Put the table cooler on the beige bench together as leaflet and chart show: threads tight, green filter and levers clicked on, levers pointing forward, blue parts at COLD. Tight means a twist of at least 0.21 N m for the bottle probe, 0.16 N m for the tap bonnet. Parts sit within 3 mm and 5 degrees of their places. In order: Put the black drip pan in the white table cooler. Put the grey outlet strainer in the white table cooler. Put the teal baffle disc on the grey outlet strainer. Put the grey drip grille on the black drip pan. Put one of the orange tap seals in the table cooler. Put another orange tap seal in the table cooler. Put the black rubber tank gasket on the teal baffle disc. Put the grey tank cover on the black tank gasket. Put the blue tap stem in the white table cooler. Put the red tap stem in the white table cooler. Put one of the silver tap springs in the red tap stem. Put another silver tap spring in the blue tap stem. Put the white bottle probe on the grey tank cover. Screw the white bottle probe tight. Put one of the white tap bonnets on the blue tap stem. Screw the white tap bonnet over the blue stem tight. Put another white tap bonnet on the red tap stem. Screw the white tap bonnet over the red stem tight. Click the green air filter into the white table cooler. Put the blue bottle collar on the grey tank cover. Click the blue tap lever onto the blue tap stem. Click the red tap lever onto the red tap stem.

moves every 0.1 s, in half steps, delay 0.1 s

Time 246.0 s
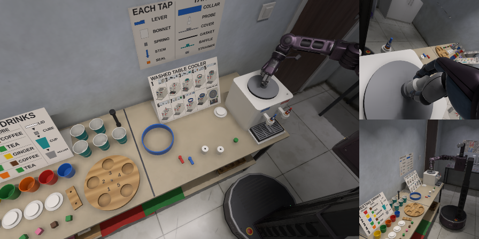C558 R619684423501600497435499424020t513522604i520555605m506555604r491536547l482535543e682627404

R501502498501542498500
R501502498501584498500e586478510
R502502497502606501500
R501502498500604503500e573446503
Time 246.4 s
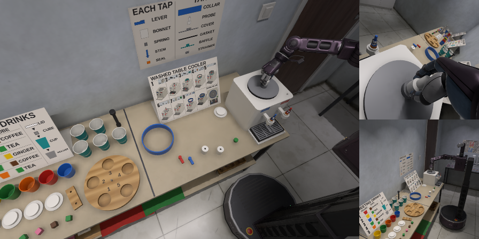C558 R619684424501600498412500453020t512523604i520555605m506556604r491536547l482535543e691626405

R500502497499588502500
R498502496499572502500
R498502496499560502500
R500502497500556500500
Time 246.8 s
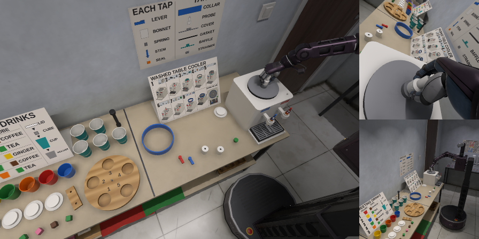C558 R619684423499600498400499509020t511523604i520555605m506555604r491536547l482535543e700614405

R500502497500550500500e461426488
R499502494498544499500e488478496
R499502494498542499500
R500502497500542500500t506520494
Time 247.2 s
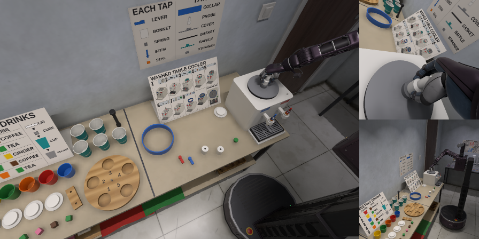C558 R619684423499600498409500542020t510523604i520555605m506556605r491536547l482535543e695602403

R500502497500552500500
R498502496500576500500
R498502496500596500500
R498502496503606500500e443522502
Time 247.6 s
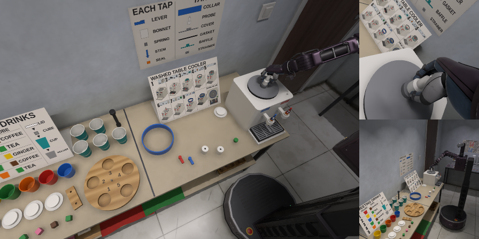C558 R620684423498600498436500576020t511523604i520555605m506556605r491536547l482535543e697609405

R498502496501608498500e415502496
R496502495501608498500e395476485
R496502495501590498500e399462478
R498500496501552498500
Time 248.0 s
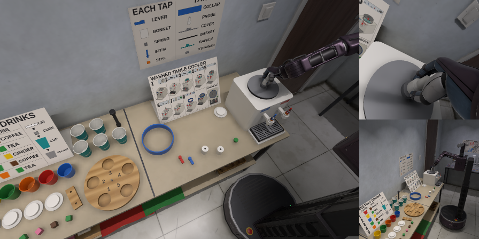C558 R619684423497600501504499600020t511523604i520555605m506556604r491536547l482535543e682609404

Rt506520493m499492497
hold
hold
R497502498t503512497i499493498m500495499e491492496
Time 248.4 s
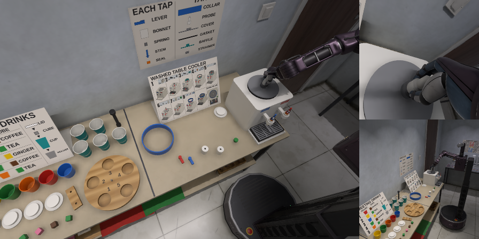C558 R620684423498600502518499598020t513523604i520555605m505555604r491536547l482535543e675606402

Rt499502500i500499500m500499500e489488494
Rt499498500i500502500m500502500
R497498498500494500500t499496500i500503500m500504500
R498488499498458496500i500503500
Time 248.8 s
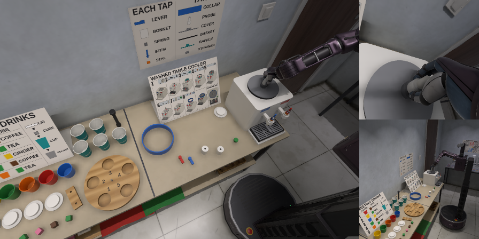C558 R619684423498600502518499598024t512521604i520557605m505557605r491536547l482535543e673604401

R498474499495420494500t500498500
R500466500485400493500r500499501l500500501e590490514
R500468500474396491500i500501500l500500502e583498510
R498476503471400485500t501500500m501501500r500498505l500499502e549500505
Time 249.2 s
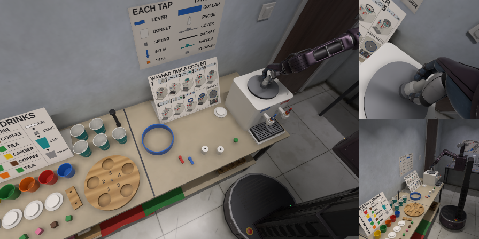C558 R619680423504600494465507593029t512518604i520559605m505560605r491536547l481535543e684602403

R493486502473404482500r500499503l501498505e513506503
R490492500479406479500r500499506l500499503
R490498497482402474500l500500503
R492498494488396476500
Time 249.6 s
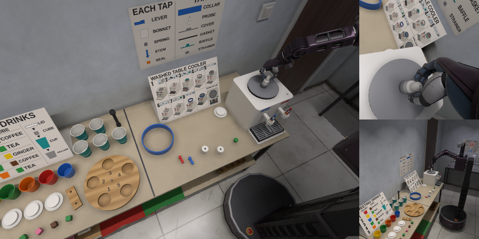C558 R619677424525596486418529549029t512518604i520560605m506561605r491534553l482533548e689603404

R496500492495392486500
R499500492500390497500r500500501l501500501e486532502
R502500491500390500500e486522499
R502498491502390501500e478514499
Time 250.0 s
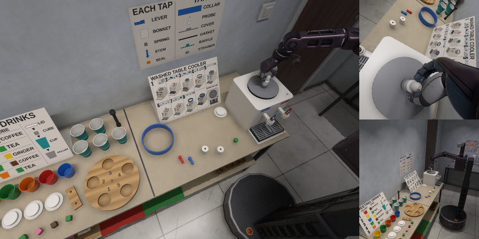C558 R619677423536593508410537479029t512518604i520560605m506561605r491534555l482534549e684611404

R502500491503390500500l500499501e477514497
R502498494501390498500e469500494
R505500494500390500500e463480492
R504498495500400500500e466470489
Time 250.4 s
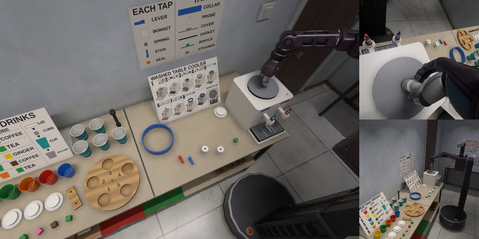C558 R619677423521593531449537422029t512518604i520560605m506561605r491534556l482533550e679613404

R504498495500416500500e470474490
R502498497500440500500e479480491
R501500498500470500500
hold
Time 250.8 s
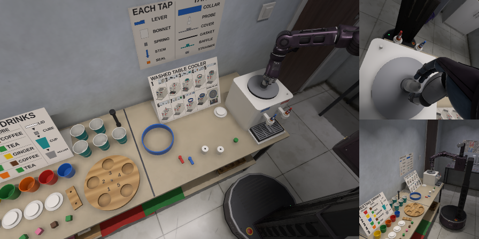C558 R619677423501593537495537407029t512518604i520560605m506561605r491534556l482533550e673608402

hold
hold
Rt500504500i500495500m500496500
hold
Rt500504500i500495500m500496500
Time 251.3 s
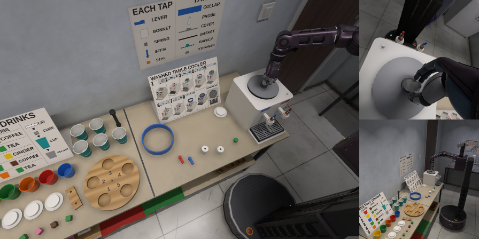C558 R619677423501593537496537407025t513520604i520558605m506559605r491534556l482533550e673608402

R500498497t500504500i500495500m500496500
Rt500504500i500495500m500496500
Ri500494500m500496500
Rt500499500i499499499m500496500
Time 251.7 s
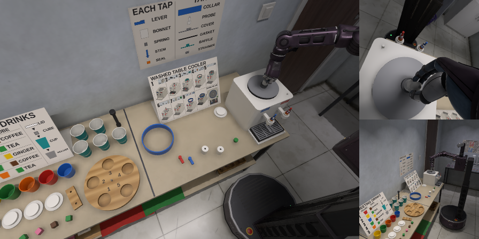C558 R619677423501593537496537407016t513524604i521553606m506554605r491534556l482533550e673608402

R498498499501506498500i499500499m500498500
R496500499501544498500t501508498i499495498m499498499r500500499l501500499
R493500500502584501500t501515496i499491498m499494497r500500497l501500498e513490503
R494500501502608501500t501516496i498490498m499493497
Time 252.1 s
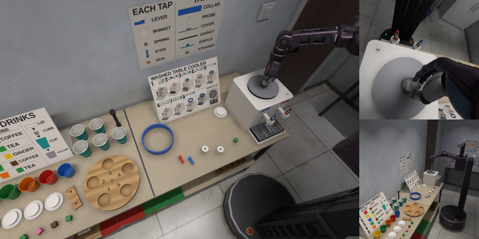C558 R619677423509593536479538410015t512525604i520552605m505553605r491534555l482533550e673608402

R494498501500614500500t502512497i498492498m500495498l501500498
R493500502500614500500i498492497m500494497r500500498l501500498
R495500504500614500500t504513496i498491497m500493497r500500498e525490504
R496498505502612501500r500500498l500500498
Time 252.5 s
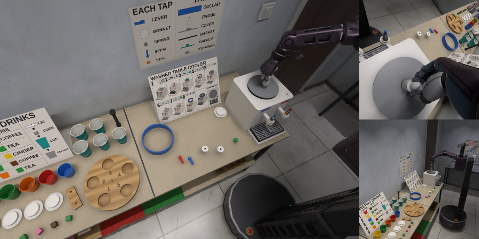C558 R619677423532593519421538452013t511526604i520551605m505552605r492534552l483533547e677605402

R499500504500614500500t504514495r500500498l500500498e522488501
R499500504500614500500i498491497r500500498e519492502
R499500504500616500500r500500498l500501498e514494501
R502498504500616500500t503513496m500495498r500501498e508490499
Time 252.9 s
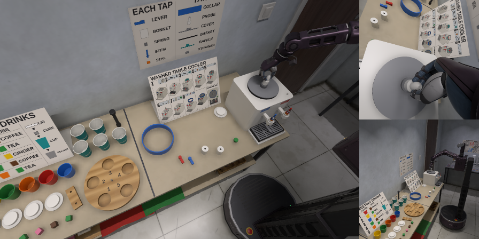C558 R619677424536593490410538523013t512525604i520551606m505552605r492533550l482533545e681603403

R503498502501614498500t503512497i498492498e501492498
R503500502501614498500r500501499l500501499e498498499
R504498501500614500500i498492497r500501499
R506500499500614500500
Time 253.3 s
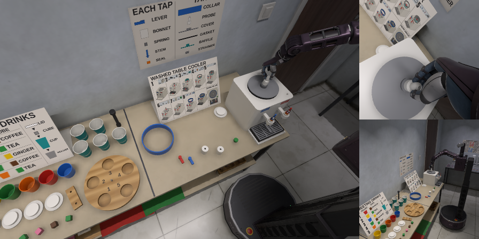C558 R619677424519593468454537581013t511525604i520550606m505551604r492534548l482534543e683601403

R504500498500614500500t504514496m501496499r500501499e484502498
R505498496500614500500
R505498494498614499500e474500495
R502500494498614499500t505517495i498490497m500495498r499501500l500501500e463490489
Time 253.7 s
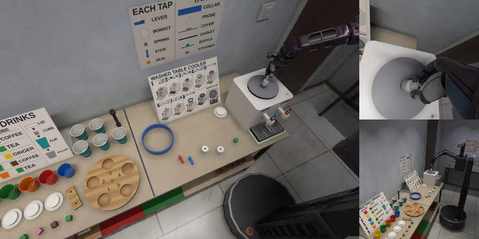C558 R620677424489593464526537589014t511525604i520550605m505552605r492535547l482535543e680601402

R502500494500610500500t504515495i498491497m500496498
R500498493500596500500t505517495i498490497m500495498
R499500494500578500500t505518494i498490496m500494498
R498500496500544500500i498489496
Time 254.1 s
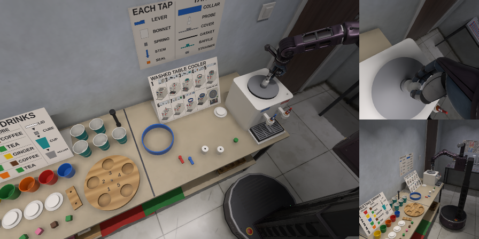C558 R620677424469593480578537550013t511525604i521550606m505552605r491536547l482535543e674600400

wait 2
R498500499499500502500
hold
Rt503509498i498495498m500497499
Rt500501500i500500501m500500501
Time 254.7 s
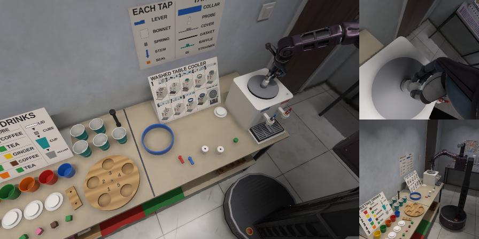C558 R620677424466593484584537539014t511525604i521550606m505552605r491536547l482535543e673600400

Rt500498500i500502500m500502500
Rt500496500i500504500m500505500
R497500498500476500500t501493499i501512499m500509499r500500501l500500501e501494498
R496498499500434500500t502493500i499511499m500507500r500500503l501498504
R494496501500402500500t501497500i499506499r500498505l500499503
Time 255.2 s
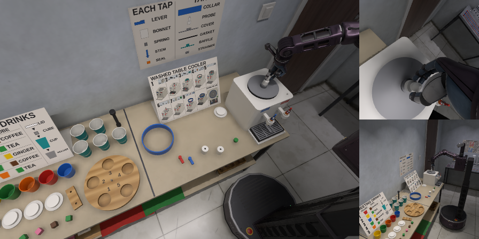C558 R620678424468593480579537549027t511519604i522558605m505559605r491536548l481535544e673600400

R494498501500388500500t501500500i499501500r500499503l501498504e527500508
R494500501500386500500r501498503l500499503
R493500500500386500500r500499503
R494498498500388500500e527510508
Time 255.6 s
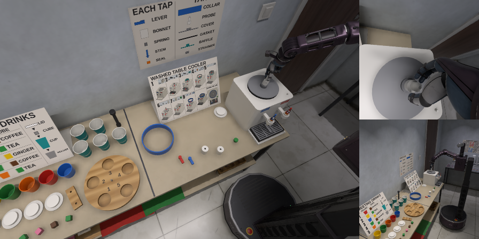C558 R619677424488593464531538587031t512518604i520561605m505561605r491534552l482533548e678600401

R492498497500388500500r500500502l501500501
R492498494500386500500
R495500494500386500500e520522507
R495500494500386500500e515526507
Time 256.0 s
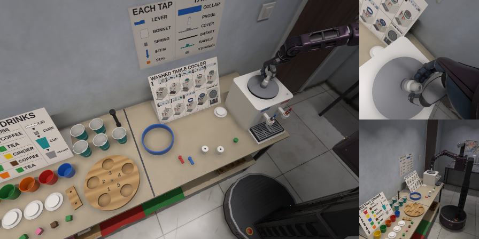C558 R619677424520593468451538578031t512518604i520561605m505561605r492534555l482533550e683603403

R495498494502388501500e511526506
R494498491500388500500
R497498490500386500500
R500500490500386500500
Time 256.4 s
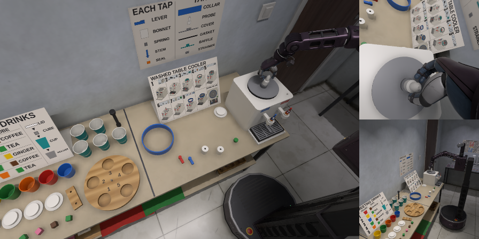C558 R619677424537593492410538520031t512518604i520561605m505561605r492534555l482533550e685609404

R502500491500386500500e487528500
R502500491500386500500e478520499
R502500491500384500500e472510497
R502500491500386500500e470490493
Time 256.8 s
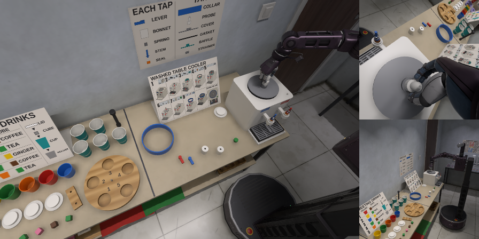C558 R619678423531593521423538449031t512518604i520561605m505561605r492534555l482533550e683615404

R503500492500386500500e463470489
R504498495500396500500e464466488
R504498498500412500500e471472488
R502498497500440500500
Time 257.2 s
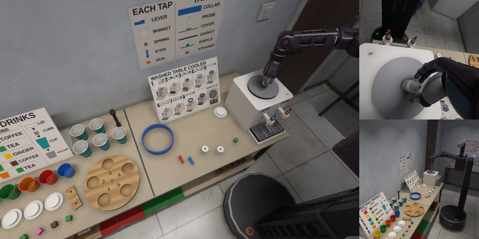C558 R619678423508593536479537410031t512518604i520561605m505561605r492534555l482533550e676611403

hold
R500498497501492498500
hold
hold
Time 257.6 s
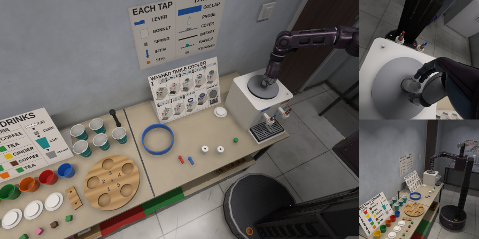C558 R619677423501593537497537407031t512518604i520561605m505561605r492534555l482533550e673609402

Rt500504500i500495500m500496500
hold
Rt500504500i499495500m500496500
Rt500503500i499495500m500496500
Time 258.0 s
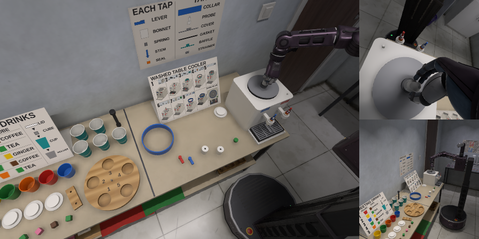C558 R619677423501593537497537407024t512521604i520557605m505558605r492534555l482533550e673609402

Rt500503500i500495500m500496500
Rt500503500i500495500m500496500
Rt500503500i500495500m500496500
R498500499502508501500t500499500i500500499m500496500
